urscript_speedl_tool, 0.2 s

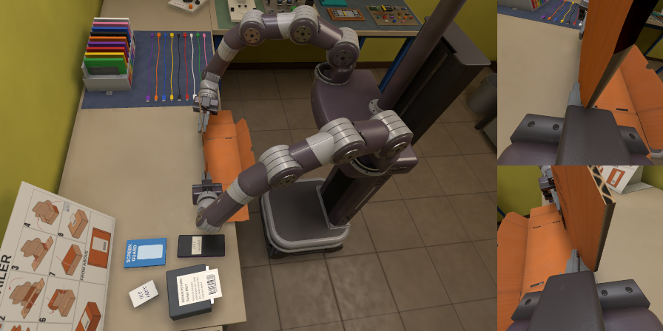R -94 889 750, -10 41 -91, -99 -7 7, 6. L -62 899 544, -12 41 90, 99 1 13, 5. Base. Camera 1709, 8 83 56, 100 -10 0

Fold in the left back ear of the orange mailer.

speedl(in_tool([0.000, 0.000, 0.000, 0.00, 0.00, 0.00]), a=5) # right
rq_move(254) # right
speedl(in_tool([-0.004, 0.006, 0.001, 0.07, 0.02, 0.15]), a=5) # left
rq_move(250) # left
set_base([0.000, 0.000, 0.00])
